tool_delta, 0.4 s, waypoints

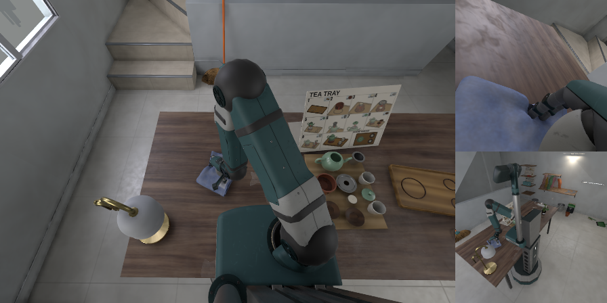R -43 823 365, 1 100 -2, -53 2 85, 94, tips 16 -8 122, 21 96 127, 4 106 126. Base. Head 0 60. Camera 848, 0 87 50, 100 0 0

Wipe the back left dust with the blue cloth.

R500497490502500501497t502500500i500499500m500498500 B500500500 E503499
